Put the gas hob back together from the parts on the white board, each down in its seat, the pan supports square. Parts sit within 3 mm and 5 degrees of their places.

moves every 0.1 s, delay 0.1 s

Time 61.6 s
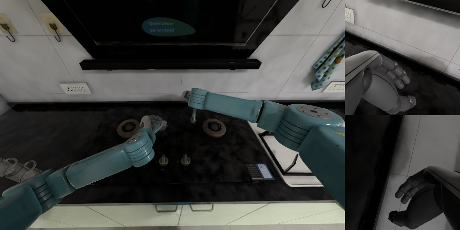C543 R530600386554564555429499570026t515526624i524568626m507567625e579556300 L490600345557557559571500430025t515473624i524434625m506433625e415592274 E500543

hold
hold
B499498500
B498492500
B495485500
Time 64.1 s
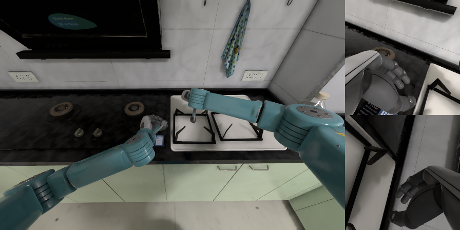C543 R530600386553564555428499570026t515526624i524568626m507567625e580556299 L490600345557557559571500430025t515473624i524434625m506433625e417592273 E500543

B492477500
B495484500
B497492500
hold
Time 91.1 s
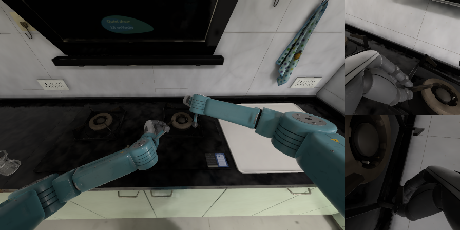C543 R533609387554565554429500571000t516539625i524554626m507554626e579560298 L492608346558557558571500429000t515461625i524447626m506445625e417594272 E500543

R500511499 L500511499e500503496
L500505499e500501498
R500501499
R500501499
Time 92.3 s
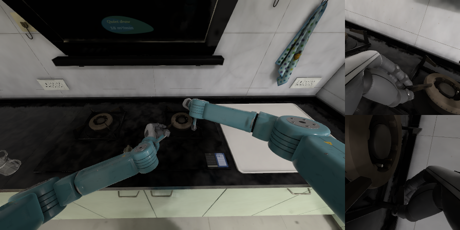C543 R533613387554565554429500571005t515536625i524556625m507556626e577563298 L492613346558557558571500429005t516463625i524444626m506443625e417596270 E500543

Rt501491499i500510500m500510499 Lt500509500i500491500m500491500
Ri500508500m499508500 Lt499508500m500493500
Rt500495500
hold
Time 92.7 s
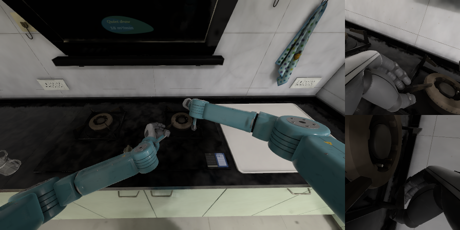C543 R533613387554565554429500571021t515529624i524565625m507565625e577563298 L492613346558557558571500429021t515471625i524436626m506435625e417596270 E500543

hold
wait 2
R500492500t500495500i500505500m500505500 L500492500t500504500i500495500m500495501
R500483499t500489500i500511500m500511500 L500483500t500510500i500490500m500490501
R500477497t500484500i500516500m500516500 L500477497t500515500i500485500m500485500
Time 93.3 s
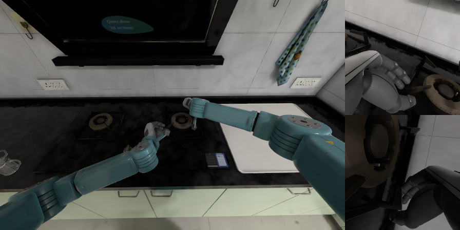C543 R533609387554565554429500571031t515524624i524570625m506570626e578562298 L492609346558557558571500429030t515475625i524431626m506430626e417595271 E500543

R500474492t500483500i500517500m500517500 L500475492t500518500i500483500m500483500e499494507
R500475483 L500475483e498496504
R500478474e520488497 L500478474e499500500
R501481469e520489496 L500480469e500502498
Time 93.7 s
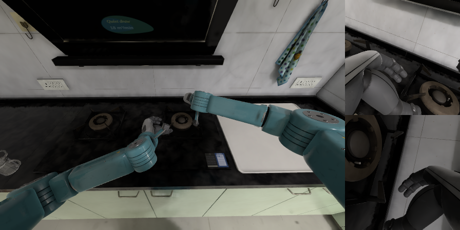C543 R533599380554565554429500571063t515508624i524586625m506586626e585557298 L492599339558557558571500429063t515492625i524414626m506414626e416594272 E500543

R501482469 L500482469e501502498
R500485473 L501485473e503502498
R500487477 L501488477e504502499
R500490482 L500491483
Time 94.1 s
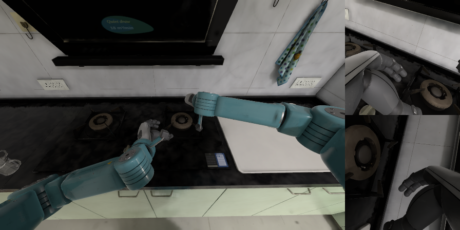C543 R533592368554565554429500571064t515507624i524587625m506587626e591554296 L492592327558557558571500429065t515493625i524414626m506414626e417595272 E500543

R500493487 L500493487
hold
R500499498 L500499498
hold
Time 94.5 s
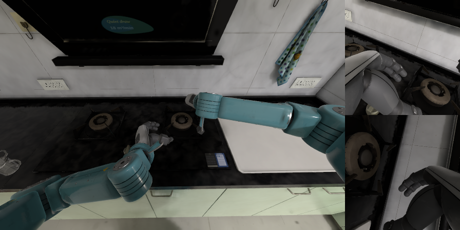C543 R533590364554565554429500571064t515507624i524587625m506587626e592553296 L492590323558557558571500429065t515493625i524414626m506414626e418595271 E500543

hold
hold
hold
hold
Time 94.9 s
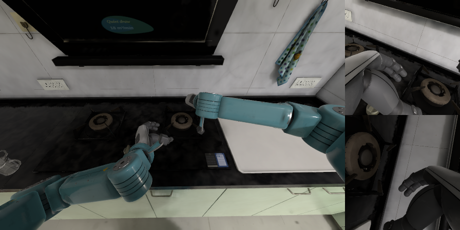C543 R533590364554565554429500571064t515507624i524587625m506587626e592553296 L492590323558557558571500429065t515493625i524414626m506414626e418595271 E500543

hold
hold
hold
hold
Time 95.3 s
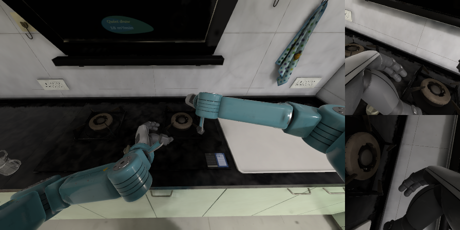C543 R533590364554565554429500571064t515507624i524587625m506587626e592553296 L492590323558557558571500429065t515493625i524414626m506414626e418595271 E500543

done
